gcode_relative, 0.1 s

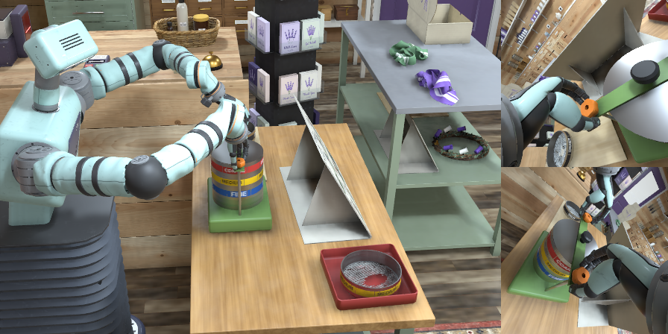R 553 -68 1004, 0 0 -100, 37 93 0, 37, tips 12 15 105, 18 64 105, 3 64 105. L 556 130 1004, 1 0 -100, -97 -22 0, 37, tips 13 -14 104, 18 -64 105, 3 -65 105. Base. Camera 487 -1530 1847, 6 86 -51, 100 -7 -1

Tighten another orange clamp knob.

T1 G91 G1 X0.0 Y0.0 Z0.0 A0.0 B0.0 C0.0 S27.4
T1 M100 (thumb) -0.2 1.1 0.0
T1 M100 (index) 0.0 -1.3 0.0
T1 M100 (middle) 0.0 -1.3 0.0
T2 G91 G1 X0.0 Y0.0 Z0.0 A0.0 B0.0 C0.0 S29.4
T2 M100 (index) 0.0 1.0 0.0
T2 M100 (middle) 0.0 0.9 0.0
